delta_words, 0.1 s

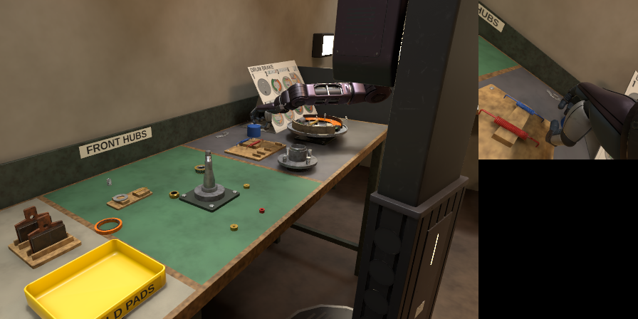R 68 340 1221, -31 94 15, -72 -33 61, 13, tips 14 21 90, 14 57 91, 5 37 63, -8 34 56, -18 33 50. Base. Camera 412, 0 36 93, 100 0 0

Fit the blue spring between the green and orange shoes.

R left 33 down 12 near 13 tipnear 6 tipright 13 close 2t500501500i500498500m500500500r500500500l500500500 B500500500
